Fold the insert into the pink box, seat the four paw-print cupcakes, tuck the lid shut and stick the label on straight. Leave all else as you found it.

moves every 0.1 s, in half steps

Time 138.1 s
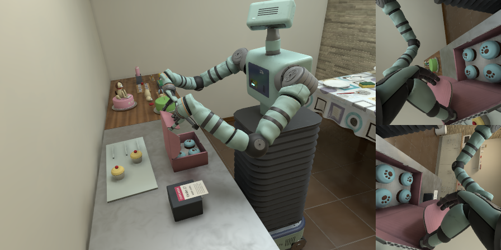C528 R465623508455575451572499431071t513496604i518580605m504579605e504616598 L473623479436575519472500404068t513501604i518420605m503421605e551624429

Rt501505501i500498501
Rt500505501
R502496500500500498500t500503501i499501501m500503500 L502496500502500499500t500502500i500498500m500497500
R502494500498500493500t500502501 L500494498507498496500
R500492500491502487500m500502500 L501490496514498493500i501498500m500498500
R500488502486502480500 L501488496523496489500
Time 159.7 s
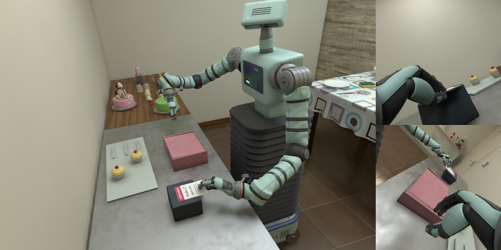C528 R467642539500600500512500401030t512518604i517560606m504561606e503619618 L501660418421551533559579517002t513466604i518456606m503447605e602653453

hold
L502494500i499508496
L501488502
L503476503
L506460501500502500500t501496499i499506498m500499500
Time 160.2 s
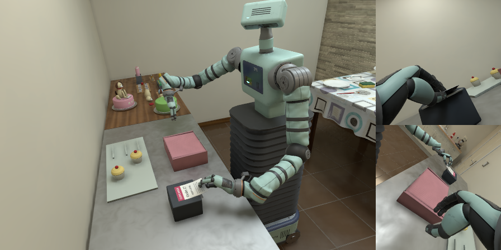C528 R467642539500600500512500401030t512518604i517560606m504561606e503619618 L501657418421552534559579517000t513464603i518457605m503450604e603653453

L504440501500502502500t501495499i499507498m500499500
L502424500499500504500t501497499i499505498
L500416500498500510500t501498499i500504498
L500418502496500516500
L501434502497500514500t501499499i500503499m500499500
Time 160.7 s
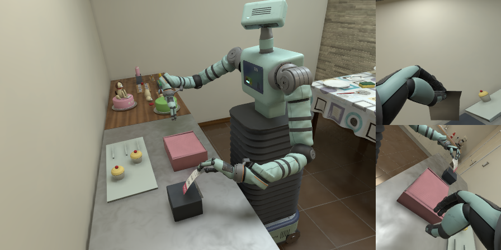C528 R467642539500600500512500401030t512518604i517560606m504561606e503619618 L501637417418546533553583515000t512465603i518457605m503449604e605651448

L501456502498500510500
L502476500
hold
L501496502500500502500
L501498502
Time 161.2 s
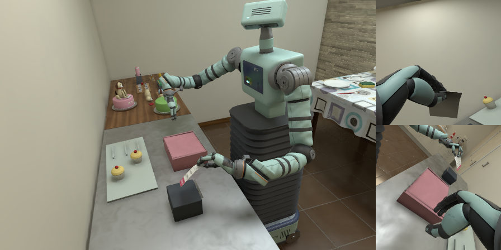C528 R467642539500600500512500401030t512518604i517560606m504561606e503619618 L501633418416544532550585515000t512466603i518458605m503448604e604651447

hold
hold
L497496505
L484492517502500500500e493498494
L466488531504500501500e490496489
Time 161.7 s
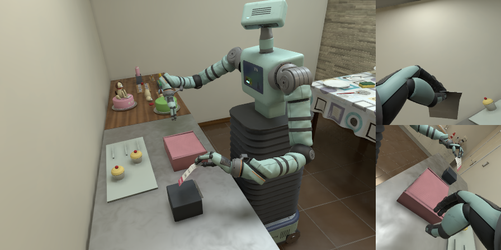C528 R467642539500600500512500401030t512518604i517560606m504561606e503619618 L498632420416543533550585516000t512466603i518458605m503448604e604651447

L451484548506500501500e487494487
L441482564508498502500t502498500i500502499e483490484
L438480580508498502500t502497500e482488479
L440480588510498502500t502496499i500503499m500501500e480482471
L447484590510496502500t502495499i499504499e480472456
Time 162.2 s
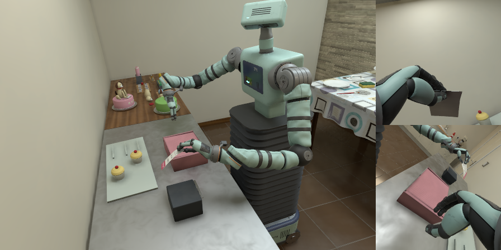C528 R467642539500600500512500401030t512518604i517560606m504561606e503619618 L481628440415539535548585523000t513465604i518457605m503448605e600648442

L461486587508496502500t502495498i499506498e480458440
L470488583510498502500t502494498m500502499e471446431
L475490597511498505500t502493497i499507496e456454450
L481498613512494503500i499507497e452502511
L496504637514492503500t502492498e465550570
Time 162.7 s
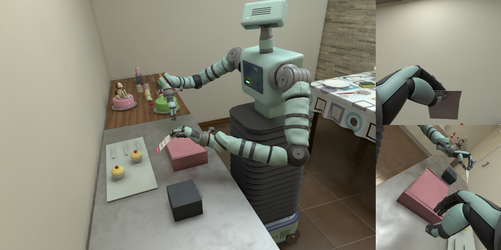C528 R467642539500600500512500401030t512518604i517560606m504561606e503619618 L473627467412533534544583534000t513465603i517457605m503450604e591639431

L515512650516492502500e474552576
L536518634516494504500e478524542
L546522600513496505500i500508497e481502512
L547522569511496505500e484494498
L542522547510496502500e485492494
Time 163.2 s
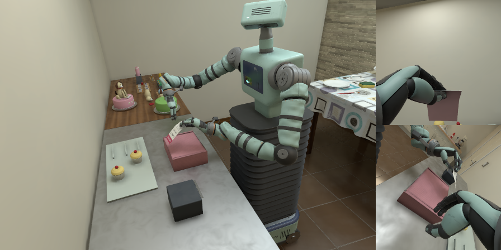C528 R467642539500600500512500401030t512518604i517560606m504561606e503619618 L483633496409525532539579547000t513464604i517457605m503450604e585646442

L533518533508498502500e489494493
L524512520e493496494
L514504510t502494498m500501500e495496495
L506498501500500500500t502496498i500506497
hold
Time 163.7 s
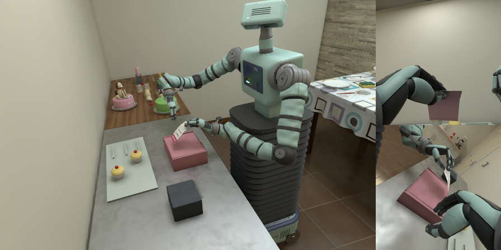C528 R467642539500600500512500401030t512518604i517560606m504561606e503619618 L487635500408524532538578549000t513465604i518457605m503450604e584645441

Li499506498
hold
hold
hold
Lt502498500i500503499m500499501
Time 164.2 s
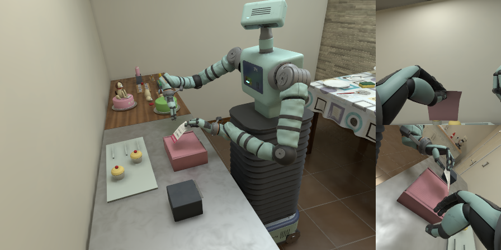C528 R467642539500600500512500401030t512518604i517560606m504561606e503619618 L487635500408524532538578549000t513465604i517458605m503450604e584645441

hold
L502498499
Lt502497499
hold
hold
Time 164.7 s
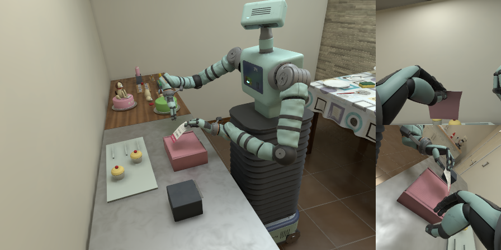C528 R467642539500600500512500401030t512518604i517560606m504561606e503619618 L487635499408524532538578549000t513466604i517457605m503449605e584645441

L502500500502500500500
L502504500
L502510500504500501500
L502514500
L502516500504500501500
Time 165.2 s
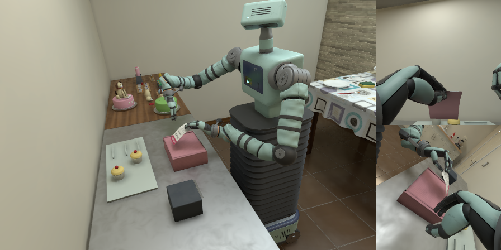C528 R467642539500600500512500401030t512518604i517560606m504561606e503619618 L487638500408523533538577551000t513466604i517457605m503449605e584646442

L502516500505498503500
R502498492 L504516501
R501500480 L504516501502500500500
R501500463 L502516500
R500502451 L502518500502500500500
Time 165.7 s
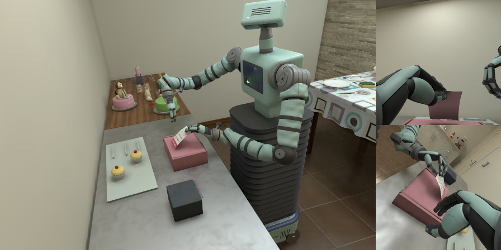C528 R467643534500600500512500401030t512518604i517560606m504561606e502619614 L487644500408521533536576554000t513466604i517457605m503449605e585647444

R499502444 L506518501
R499502444 L510520502
R499502444 L514522503
R499502444 L516526504
R501504445 L516526504
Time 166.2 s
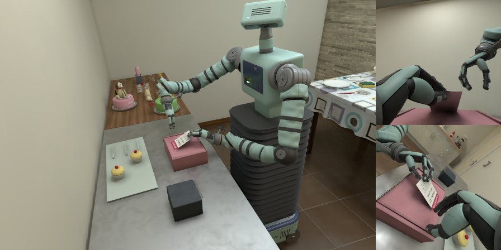C528 R466644518501600500512500401030t512518604i517560606m504561606e499619601 L490651501408520533536576554000t513466604i517457605m503449605e587648446

R499504444 L511522505
R502508441 L507512504
R507516436500498502500 L504504501
R517530430
R523544431
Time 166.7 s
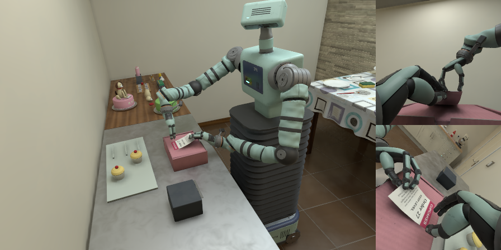C528 R468651500500600500513500401030t512518604i517560606m504561606e499619585 L491654501408520533536576554000t513466604i517457605m503449605e588649446

R519544453
R511538480
R505526497
R501512502
R501504502
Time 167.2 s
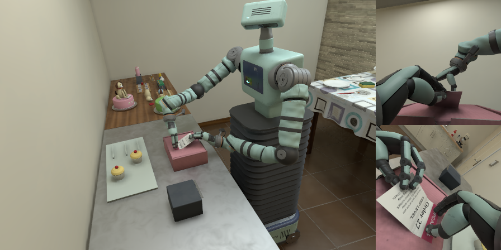C528 R470658495500600500513500401030t512518604i517560605m504561605e502622579 L491654501408520533536576554000t513466604i517457606m503449605e588649446

hold
Ri500501500
hold
Ri501502500 Lt501498500
Rm499501500 Lt500499500i500501500
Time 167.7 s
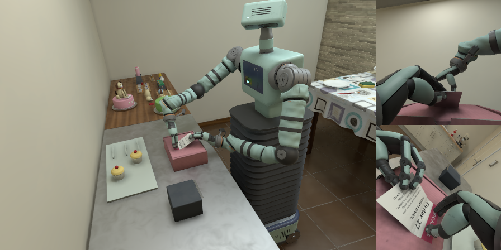C528 R470658495500600499513499401030t512518604i518560605m504560605e502622579 L491654501408520533536576554000t513466604i517457606m503449605e588649446

L500496500t500501500i500499500
L500494500i500499500m500498500
Rt501500500i500501500 L499492498t500502500i500498500m500497500
L499492498t501502500i500494501m500497500
L499492498t501506500i500490501m500495500
